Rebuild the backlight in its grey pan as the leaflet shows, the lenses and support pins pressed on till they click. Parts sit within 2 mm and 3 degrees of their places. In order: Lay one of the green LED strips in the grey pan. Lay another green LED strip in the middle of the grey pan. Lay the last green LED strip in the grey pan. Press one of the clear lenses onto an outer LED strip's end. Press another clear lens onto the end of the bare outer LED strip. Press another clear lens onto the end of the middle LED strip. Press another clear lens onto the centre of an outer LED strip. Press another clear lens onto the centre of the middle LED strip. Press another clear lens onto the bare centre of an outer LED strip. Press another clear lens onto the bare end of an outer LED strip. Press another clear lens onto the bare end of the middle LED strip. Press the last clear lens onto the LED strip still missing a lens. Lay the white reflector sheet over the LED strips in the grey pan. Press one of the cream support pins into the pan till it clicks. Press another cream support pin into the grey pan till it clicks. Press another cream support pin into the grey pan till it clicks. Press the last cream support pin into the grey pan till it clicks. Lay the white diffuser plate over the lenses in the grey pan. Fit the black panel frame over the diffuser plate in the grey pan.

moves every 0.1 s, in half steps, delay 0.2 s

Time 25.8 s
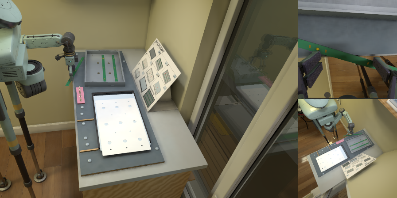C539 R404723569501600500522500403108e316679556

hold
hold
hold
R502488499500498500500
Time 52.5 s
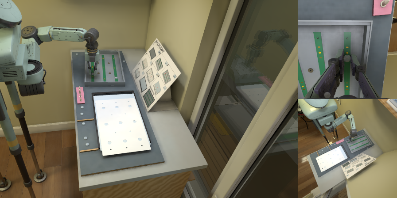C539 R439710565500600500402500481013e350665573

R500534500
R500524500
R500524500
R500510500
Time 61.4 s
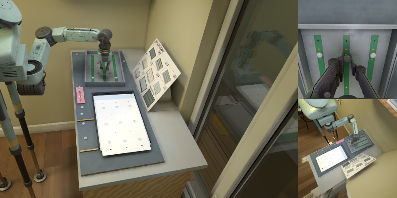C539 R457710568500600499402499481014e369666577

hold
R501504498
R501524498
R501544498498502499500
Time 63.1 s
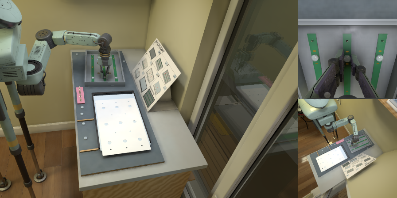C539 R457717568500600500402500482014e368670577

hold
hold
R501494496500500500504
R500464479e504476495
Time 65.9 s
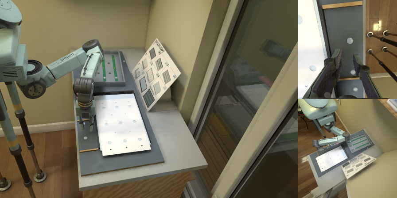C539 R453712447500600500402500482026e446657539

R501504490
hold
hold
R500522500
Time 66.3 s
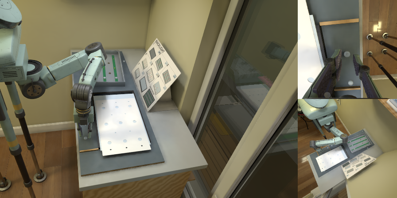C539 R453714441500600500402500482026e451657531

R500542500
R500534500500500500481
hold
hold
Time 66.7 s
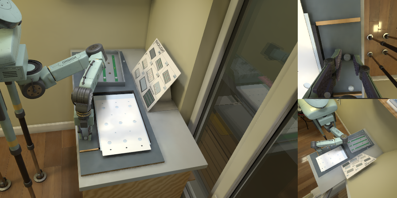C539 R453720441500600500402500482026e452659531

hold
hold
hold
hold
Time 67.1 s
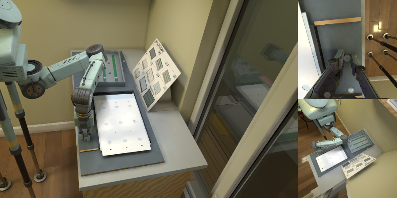C539 R453720441500600500402500482014e452660531

hold
R502490509
R504472524e483490524
R505464549e467492549
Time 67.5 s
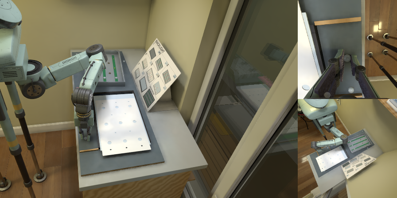C539 R453720441500600500402500482014e452660531

R508472581e450502573
R511482601e438516588
R512490605e432522587
R512494605
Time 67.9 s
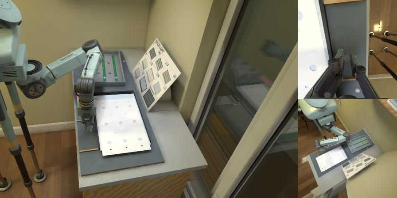C539 R454713454501600499402501482014e445659541

R511494607
R510496611
R511496607e410510560
R512496605e403488549
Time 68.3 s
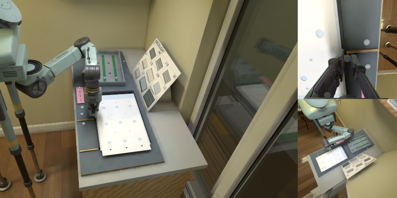C539 R457712477501600499402500482013e429665560

R511494607e405492542
R513496610e406486532
R511496607e416494524
R512494605e428504519
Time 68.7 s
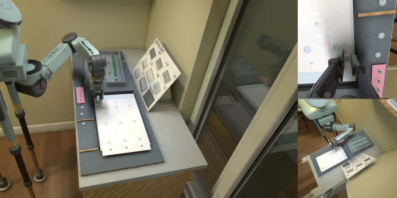C539 R459711500500600499402500482013e409667571

R512494605e428488511
R512496605e436486507
R512496605e450502507
R512496605e462516508
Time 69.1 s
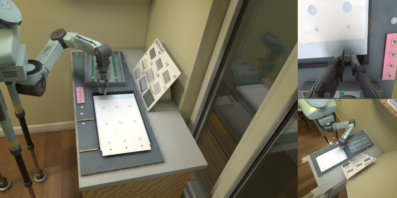C539 R462710524500600499402500482013e391666576

R511496609e462496502
R511496607e466478497
R511494607e478484496
R512494605e487502501
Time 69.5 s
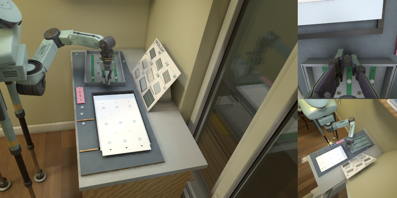C539 R464709547500600499402500482013e381666577

R514496606e498508501
R513496608e506508502
R512496605e512506501
R512496603e518504501
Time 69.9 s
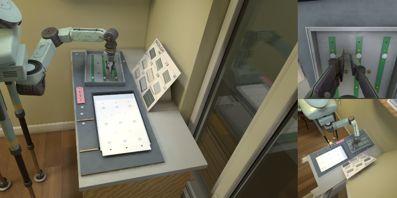C539 R466708570500600499402500482013e378665577

R514498606e525504501
R512506597e527506501
R510520582e527508501
R507522556e520508502
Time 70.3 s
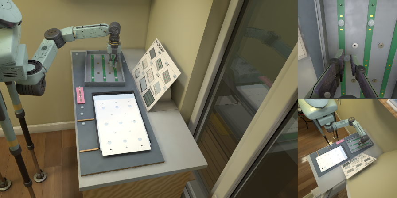C539 R469707593500600499402500481013e382667577

R506512524e510506501
Re504502501
hold
hold
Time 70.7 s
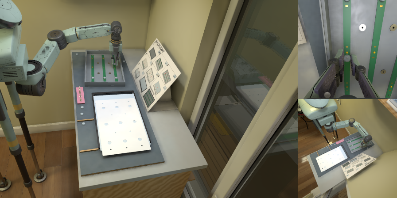C539 R470710603500600500402500482013e385668577

hold
R501524498
R501548498
R500548500
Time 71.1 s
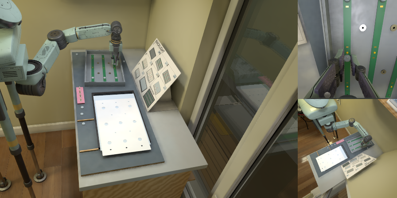C539 R470711603500600500402500482013e385668577

R500536500
R501524498
R500526500
R500512500
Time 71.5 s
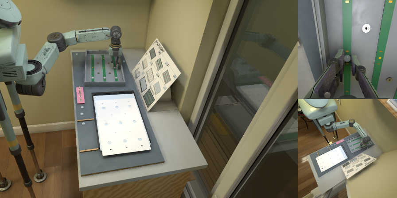C539 R470718602501600500402501481013e384673578

R500498500e504492499
R501496498e507486498
R501496498e502492499
R500496500500500500500
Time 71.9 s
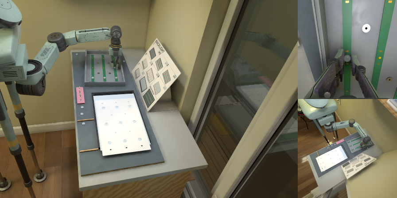C539 R470717603500600500402500481013e384673578

hold
hold
R500502500
R500504500500500500510
R500504500500500500508
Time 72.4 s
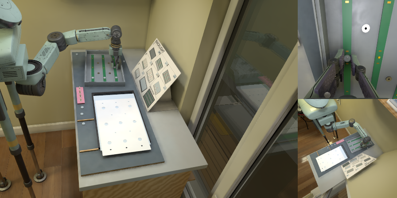C539 R470717602500600500402500481013e384672578

hold
hold
R501494496500500500504
R498464479500502500500
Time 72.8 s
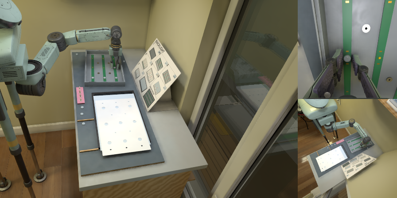C539 R470718602500600500402500481022e384672578

R492436454
R485444427500504500500e481468495
R483470406e472478496
R481492397499504502500e471490498
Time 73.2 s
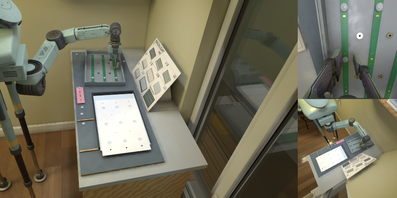C539 R469709595500600500402500483026e383669578

R480502393e477496500
R481504391498504501500e484496499
R481506391e488496499
R482506393498502499500e494494498
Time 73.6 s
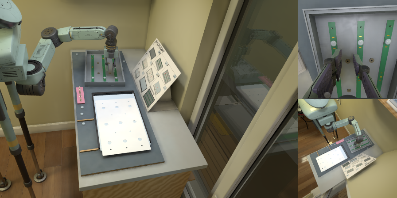C539 R465707573500600501401500486026e377666577

R481506391498504501500e502492499
R480504393498504501500e509492498
R483506391e518490497
R481506391498504501500e522486496
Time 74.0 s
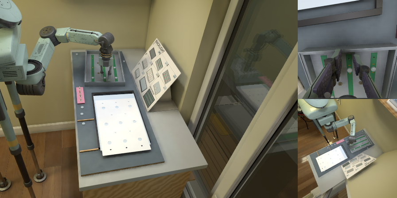C539 R461708550500600501401500488026e376664576

R481504391e529482494
R481504391498504499500e536480491
R481506391498504499500e544480490
R482506389498504501500e554476486
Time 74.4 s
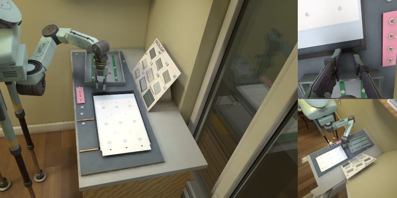C539 R457709527500600501400500491026e381660575

R483506391e563478483
R483504391498504501500e581500486
R482504389e595508479
R482506389498504499500e606516472
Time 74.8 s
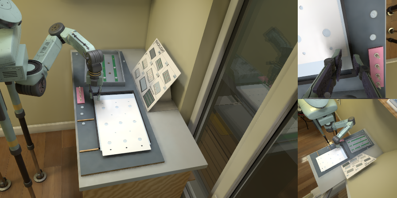C539 R453710504500600501400500493026e392655572

R481506391498504499500e603502459
R481506391e604500448
R482508395498504501500e605502438
R485514413e582500444
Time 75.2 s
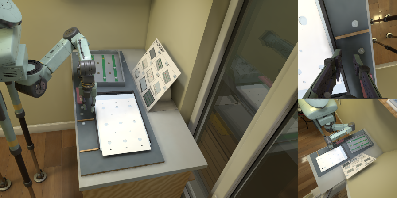C539 R449711480500600501400500496026e413656565

R490516433498504499500e566506452
R493512465e539514474
R497504489
hold
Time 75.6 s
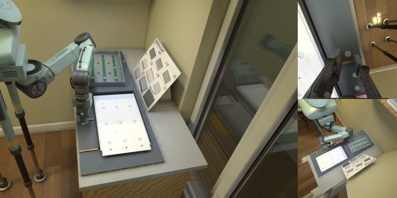C539 R446714463500600500400500499026e432656553

R500500500
R500504500
R500524500
R500540500
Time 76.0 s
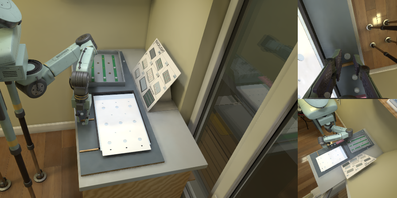C539 R446714463500600500400500499026e434657552

R500530500
hold
hold
R500500500500500500481
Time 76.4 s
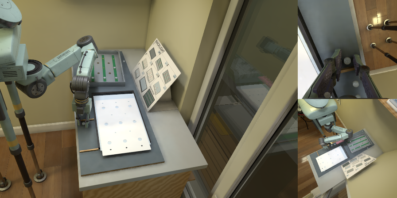C539 R446720463500600500400500499026e435660553

hold
hold
hold
hold
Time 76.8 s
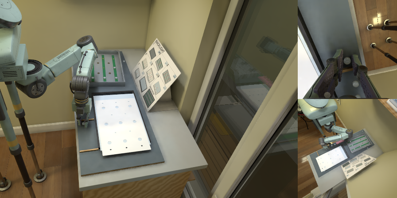C539 R445720463500600500400500499016e435660553

hold
hold
hold
R499496502
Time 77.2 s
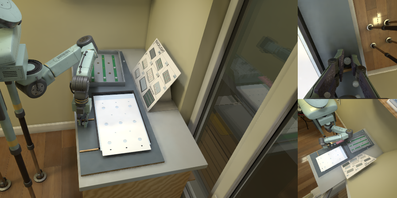C539 R445720463500600500400500499015e435660553

R501478511500498500500
R503460528500496500500
R504458559e444502544
R505468587499496502500e420516563
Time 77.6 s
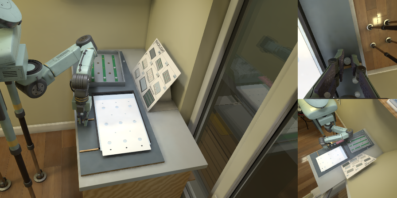C539 R446717464500600500400500498015e434659553

R505480601
R504488605502496501500
R505494607e396518552
R505496605502496501500e392500538
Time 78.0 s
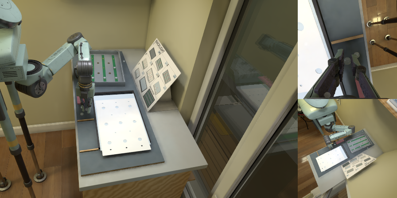C539 R447710483500600499400500495015e418663566

R505494605502496501500e390492529
R505494605502496501500e395492520
R505494607e404500515
R505494607502496499500e412492504
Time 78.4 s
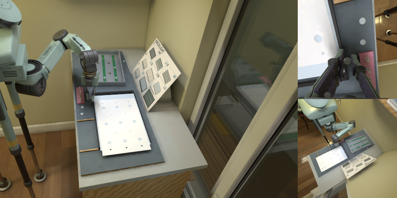C539 R448709506500600499400499493015e395666575

R506494604e423494501
R505494605502496501500e440502500
R505496605502496501500e441488494
R505496607502496501500e450486492
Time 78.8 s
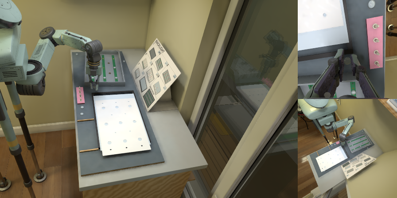C539 R449708529500600499400500490015e376665577

R505494605502496499500e464500496
R505494605501496498500e475510499
R505496607e479492494
R505494605502496501500e486474490
